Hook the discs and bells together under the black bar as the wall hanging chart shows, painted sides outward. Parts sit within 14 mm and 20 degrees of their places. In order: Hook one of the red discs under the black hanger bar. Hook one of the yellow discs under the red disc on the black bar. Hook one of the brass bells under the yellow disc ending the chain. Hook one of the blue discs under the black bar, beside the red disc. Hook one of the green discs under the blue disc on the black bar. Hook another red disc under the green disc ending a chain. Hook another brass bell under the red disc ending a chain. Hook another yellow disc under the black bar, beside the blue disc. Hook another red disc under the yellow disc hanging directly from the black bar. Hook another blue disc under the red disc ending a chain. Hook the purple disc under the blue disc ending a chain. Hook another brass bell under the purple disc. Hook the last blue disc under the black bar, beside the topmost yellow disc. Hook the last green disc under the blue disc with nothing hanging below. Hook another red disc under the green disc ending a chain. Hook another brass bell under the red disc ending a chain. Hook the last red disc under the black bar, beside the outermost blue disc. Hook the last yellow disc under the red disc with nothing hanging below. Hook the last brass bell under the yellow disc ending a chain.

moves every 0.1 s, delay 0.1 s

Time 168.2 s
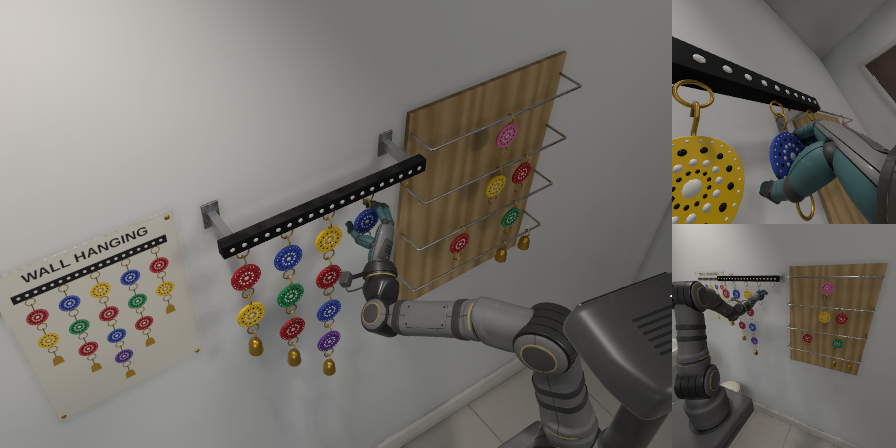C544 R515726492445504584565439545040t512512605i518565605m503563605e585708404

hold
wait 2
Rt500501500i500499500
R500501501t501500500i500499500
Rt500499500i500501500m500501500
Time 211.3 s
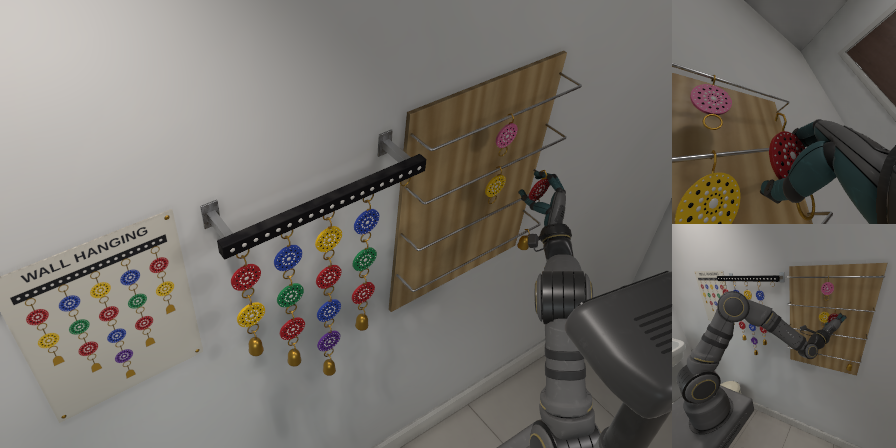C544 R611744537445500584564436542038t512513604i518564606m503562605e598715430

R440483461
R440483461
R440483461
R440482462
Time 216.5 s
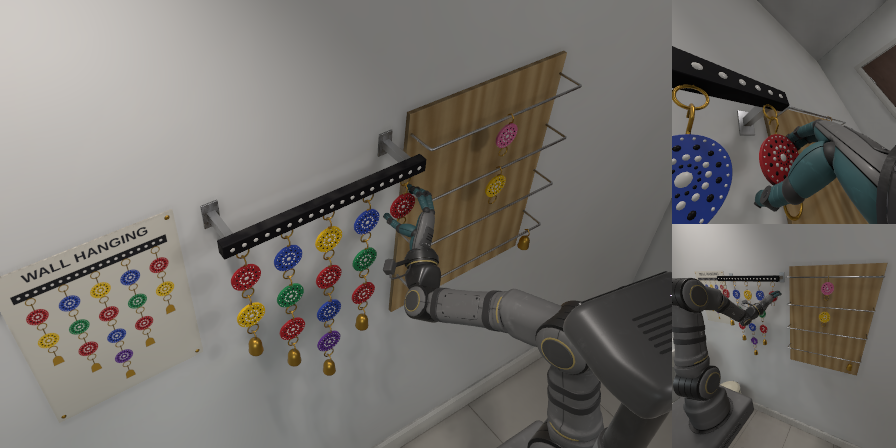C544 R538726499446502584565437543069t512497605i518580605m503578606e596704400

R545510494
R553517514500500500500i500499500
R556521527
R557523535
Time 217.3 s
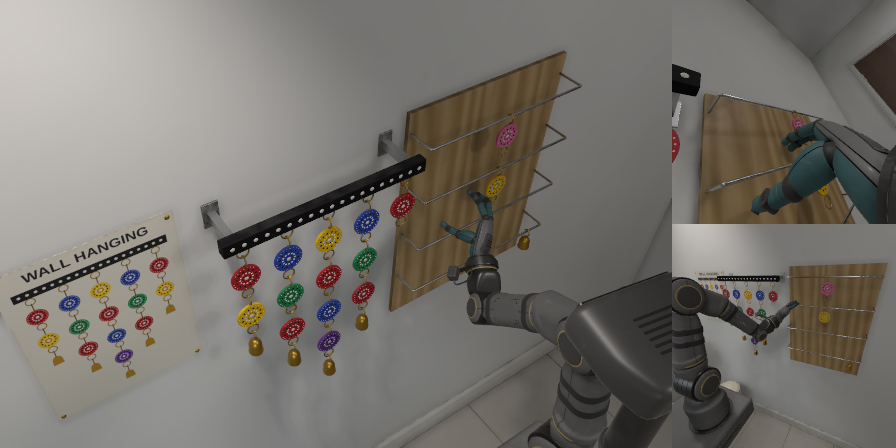C544 R569737508446501584564436542072t512497605i517581606m503582605e600704403

R556523540
R551521541500500500500e489517545
R543519541e490521545
R532516538501500500500
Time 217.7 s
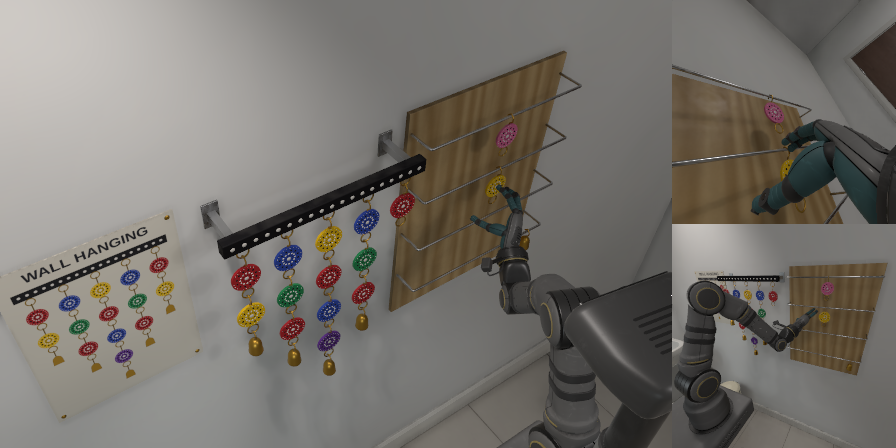C544 R587744522445501583564436543072t512497605i517581606m503582605e596708417

R524513534
R516509526
R510506519500500500500
R505503511
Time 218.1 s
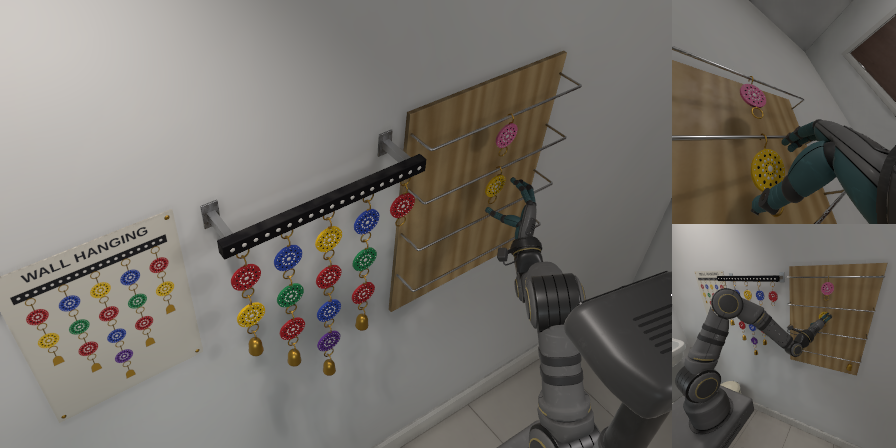C544 R597749533444500583563435543072t512497605i517581606m503582605e594715429

hold
hold
R500500500
hold
hold
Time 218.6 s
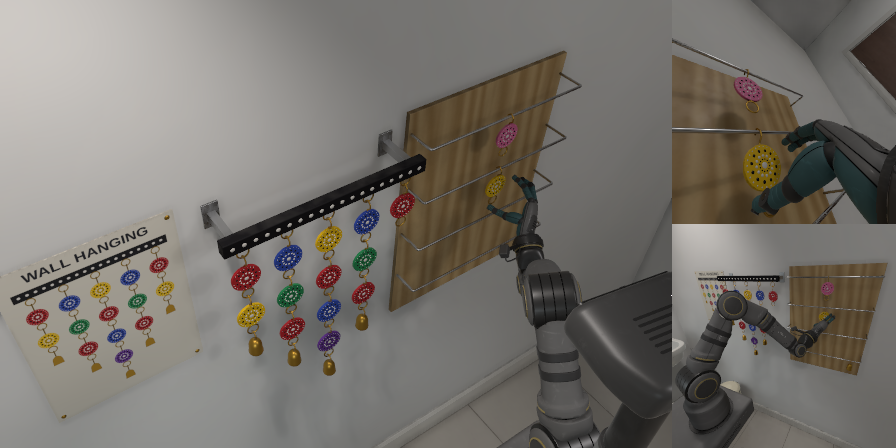C544 R598750536444500583564436543072t512497605i517581606m503582605e594717431

hold
hold
R499499500
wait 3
R497500505
R494500510
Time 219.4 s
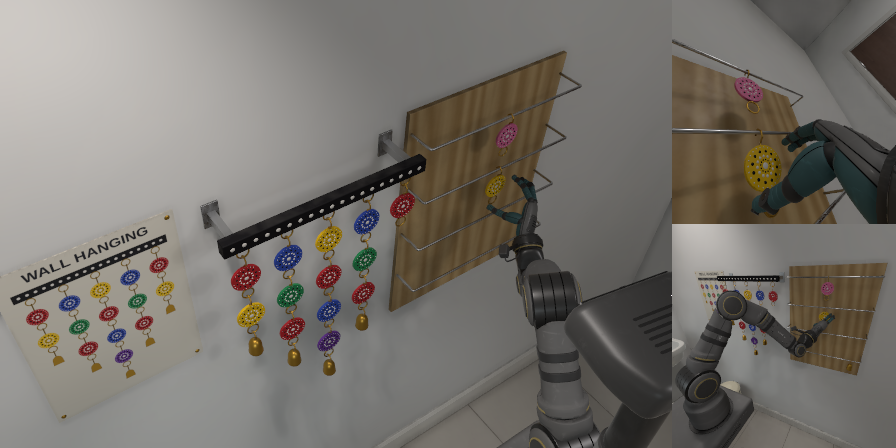C544 R598750536444500583564436543072t512497605i517581606m503582605e594717431

R490499516
R487499520
R486499521
R487499520
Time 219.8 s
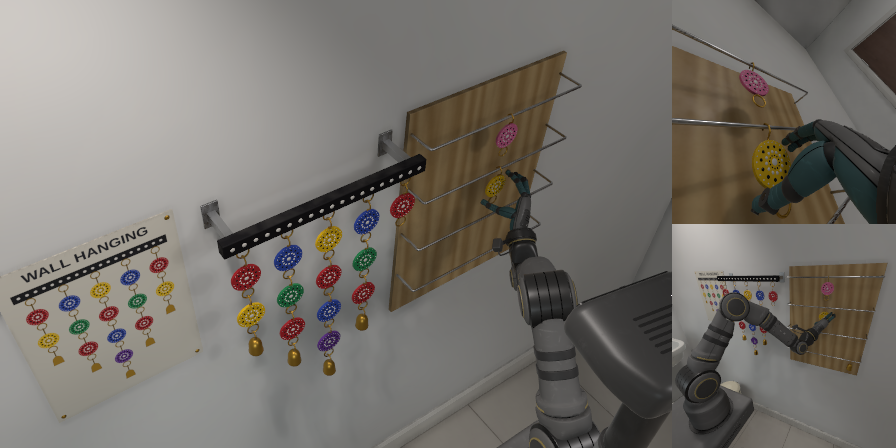C544 R594750542444500583563435543072t512497605i517581606m503582605e592719434

R490499516
R493499511
R496500506
hold
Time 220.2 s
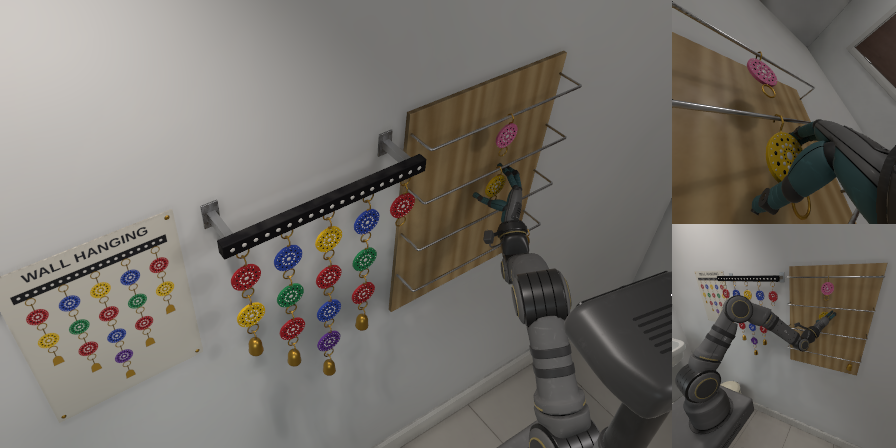C544 R591750546444500583564436543072t512497605i517581606m503582605e591721436

R499499501
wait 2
Rt500504500i500496500m500495500
Rt500510500i500490500m500489500
Rt500510500i500489500m500488500
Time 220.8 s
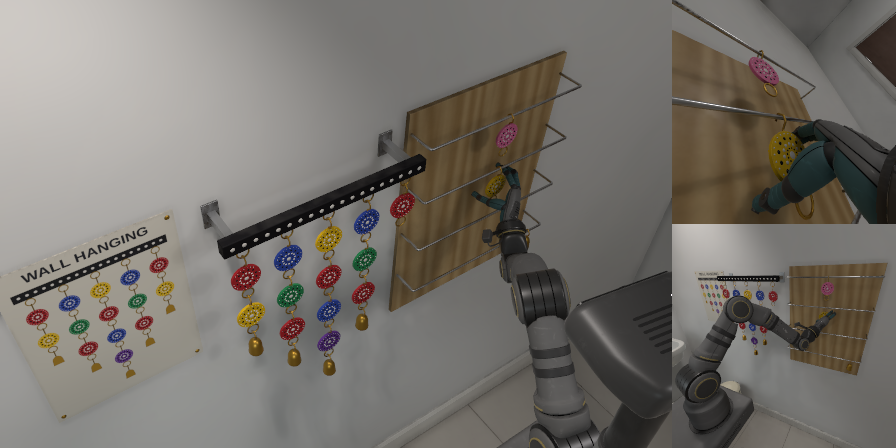C544 R591749546444500583564436543068t512499605i517579606m503579605e591721436

Rt500510500i500490500m500488500
Rt500509500i500490500m500488500
Rt500509500i500489500m500488500
Rt500500499i500494500m500487500
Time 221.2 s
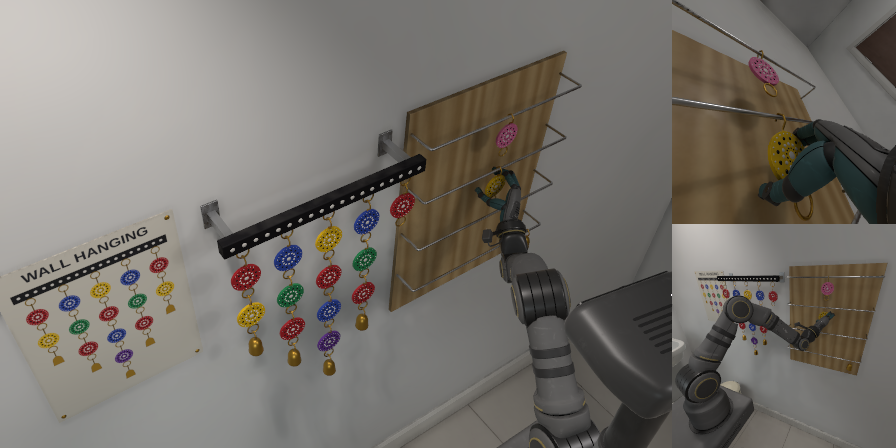C544 R591749546444500583564436543040t512511605i517565606m503562606e591721436

Rt500500499i500499499m500501499
R500497500
R500493500t500507500i500497500m500504500
R503491496i500496500m500498500
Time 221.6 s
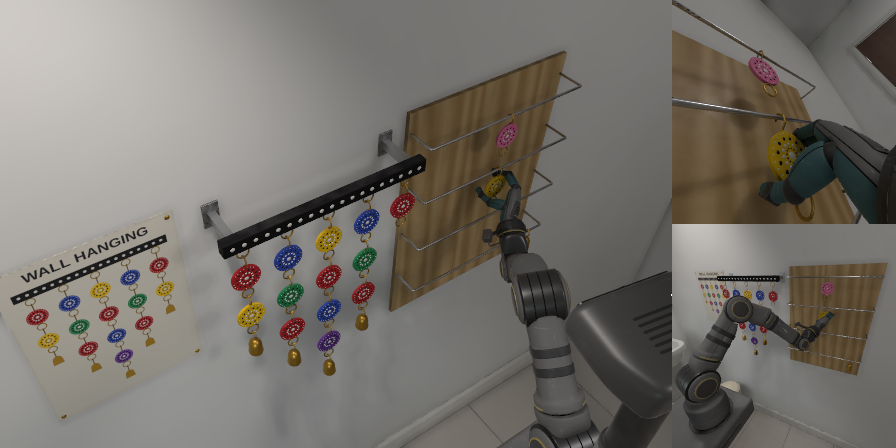C544 R591749546444500583564436543040t512510604i517564605m503561605e591721436

R507492490
R512495482t501503500i500495500
R518497473
R518498464
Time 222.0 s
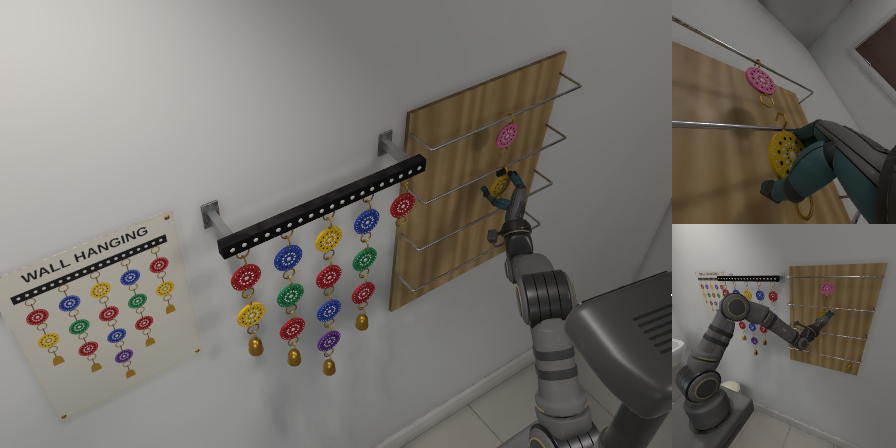C544 R593747543445500583564436543036t512513604i518563605m503558605e592719433

R514500456
R498501453
R474503454
R454504457
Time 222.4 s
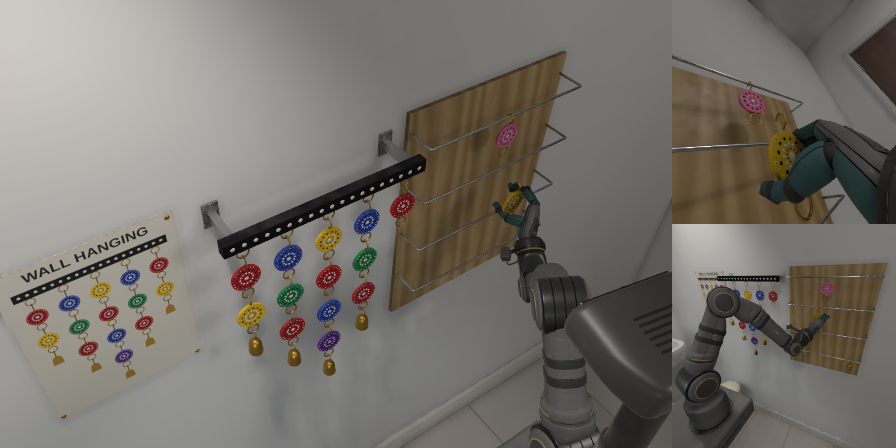C544 R596747528445500583564436542036t513512604i518563606m503558605e595713425

R443504459
R439504460
R438504460
R438505461
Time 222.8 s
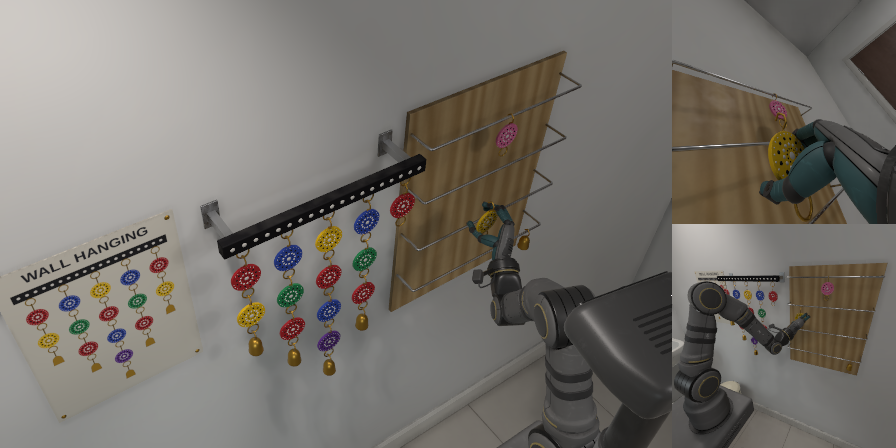C544 R579748514445500583564436542036t513512604i518563606m503558605e595708416

R438505461
R440504464
R442503468
R447502475
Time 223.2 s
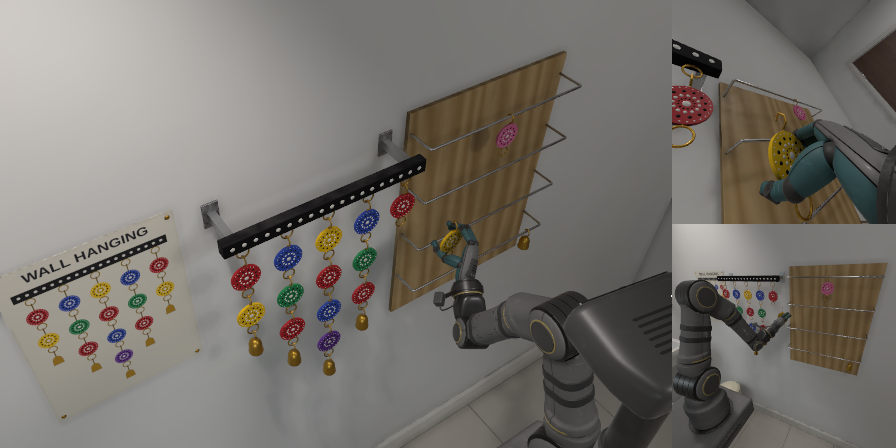C544 R558749501445500583564436542036t513512604i518563606m503558605e592707410

R454501481
R464501487
R474500492
R484501496
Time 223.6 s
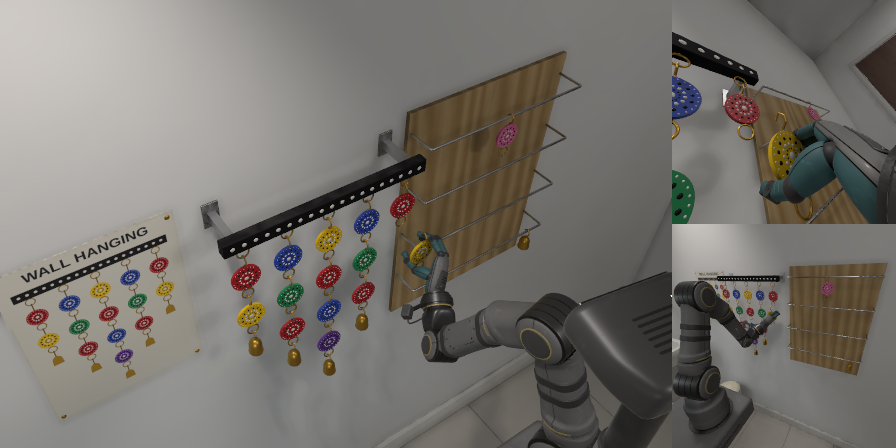C544 R542750494445500583564436542036t513512604i518563606m503558605e587708409

hold
hold
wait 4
R501499501
hold
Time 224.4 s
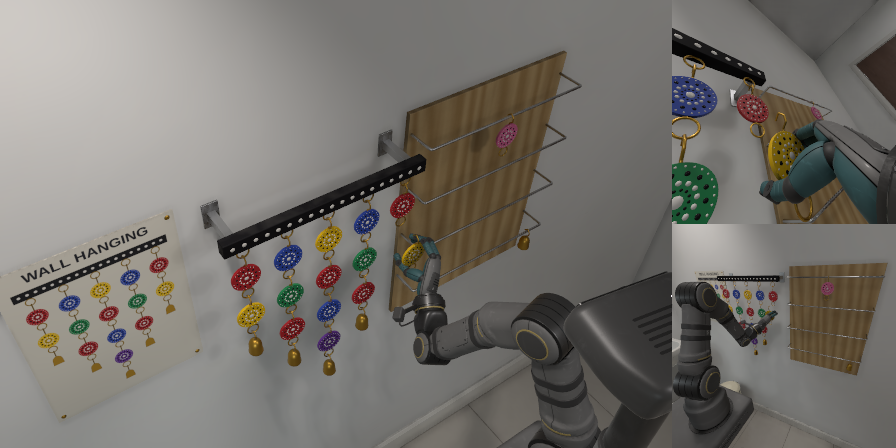C544 R540750493444500583564436542036t513512604i518563606m503558605e586708410

hold
R501500501
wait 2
R497499506499501500500
R493499512499503499500
R489498518499504499500
R486498521499504498500
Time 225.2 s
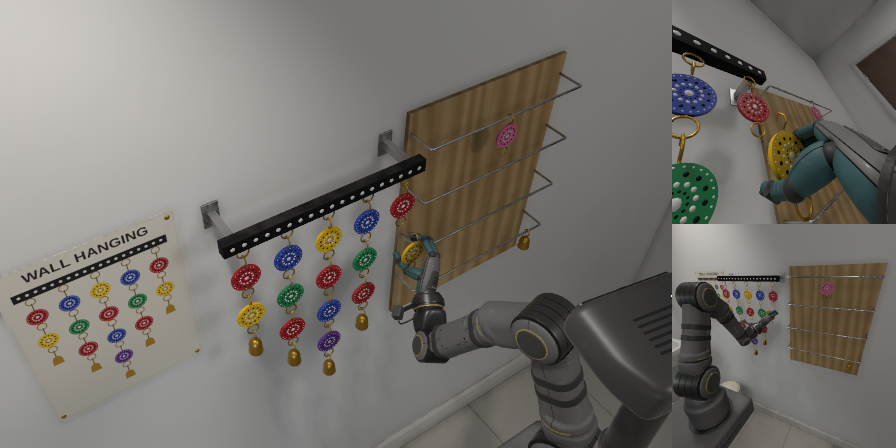C544 R540750495445501584564436542036t513512604i518563606m503558605e585709410

R487498521499503499500
R489500518
R492502514
R495505510
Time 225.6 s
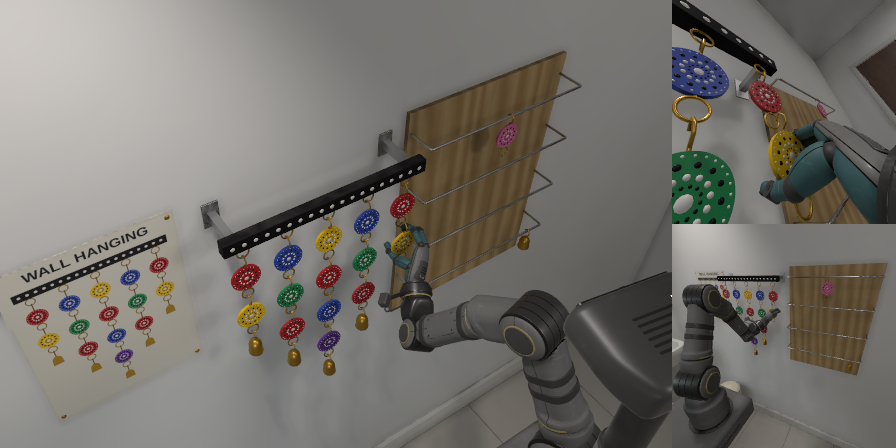C544 R535749502449502586565435540036t513512604i518563606m503558605e581711414

R497508506
R499508503
R500506501
hold
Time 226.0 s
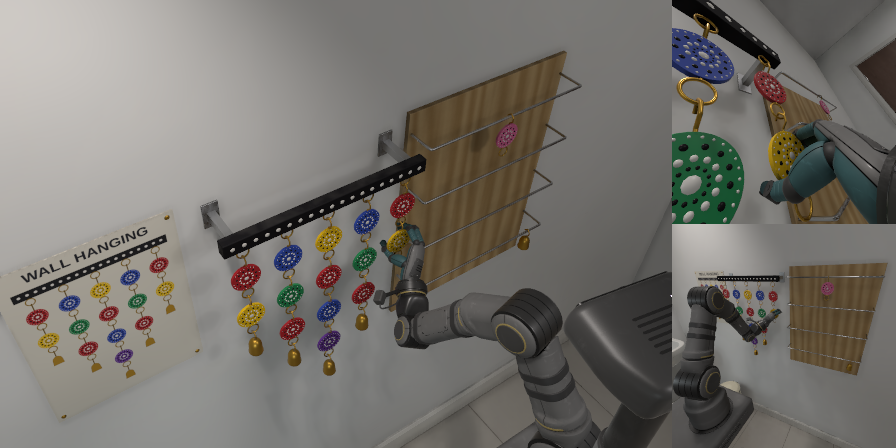C544 R534752504449502586565435540036t513512604i518563606m503558605e579713416

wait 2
Rt500503500i500498500
R501501500t500501500i500499500
Rt500499500i500501500m500501500
Rt500499500i500501500m500502500
R500500501t500498500i500502500m500503500
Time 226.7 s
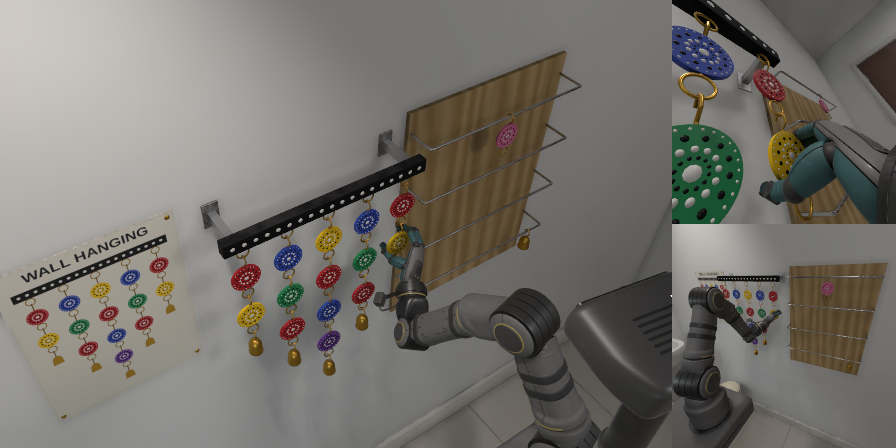C544 R534753504449502586565435540038t513511604i518564606m503558605e579713416

R501500500t500498500i500502500m500503500
R505500495t500494500i500507500m500507500
R510499487t500488500i500513499m500515500
R516499478t500486500i500516499m500519500
